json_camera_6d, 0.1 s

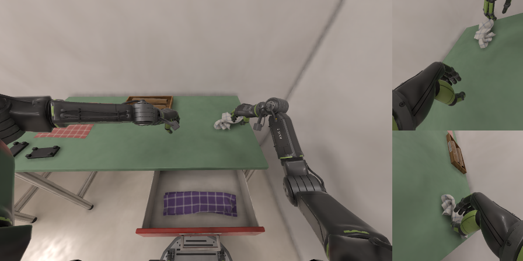R 227 -48 705, 7 43 90, -81 -50 30, 26, tips 15 27 124, 21 67 125, 4 67 125, -12 68 122, -28 70 109. L -109 -13 622, 0 57 82, -42 75 -52, 30, tips 15 -24 124, 21 -70 126, 4 -69 125, -13 -70 122, -28 -72 109. Base. Head 0 45. Camera 1420, 0 -70 -71
{"right": {"position": [0.227, -0.048, 0.705], "rotation": [-0.578, 0.753, -0.314, -0.813, -0.498, 0.302], "gripper": 0.026, "thumb": [0.015, 0.027, 0.124], "index": [0.021, 0.067, 0.125], "middle": [0.004, 0.067, 0.125], "ring": [-0.012, 0.068, 0.122], "little": [-0.028, 0.070, 0.109]}, "left": {"position": [-0.109, -0.013, 0.622], "rotation": [0.908, 0.345, -0.236, -0.418, 0.745, -0.519], "gripper": 0.030, "thumb": [0.015, -0.024, 0.124], "index": [0.021, -0.070, 0.126], "middle": [0.004, -0.069, 0.125], "ring": [-0.013, -0.070, 0.122], "little": [-0.028, -0.072, 0.109]}, "base": [0.000, 0.000, 0.000], "head": [-0.001, 0.786]}

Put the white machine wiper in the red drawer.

{"right": {"position": [0.224, -0.045, 0.714], "rotation": [-0.460, 0.826, -0.326, -0.886, -0.398, 0.238], "gripper": 0.025, "thumb": [0.015, 0.026, 0.124], "index": [0.021, 0.066, 0.125], "middle": [0.004, 0.067, 0.125], "ring": [-0.012, 0.068, 0.122], "little": [-0.028, 0.070, 0.109]}, "left": {"position": [-0.109, -0.013, 0.622], "rotation": [0.908, 0.345, -0.237, -0.418, 0.745, -0.520], "gripper": 0.030, "thumb": [0.015, -0.024, 0.124], "index": [0.021, -0.070, 0.126], "middle": [0.004, -0.070, 0.125], "ring": [-0.013, -0.070, 0.121], "little": [-0.027, -0.072, 0.110]}, "base": [0.000, 0.000, 0.000], "head": [-0.002, 0.786]}
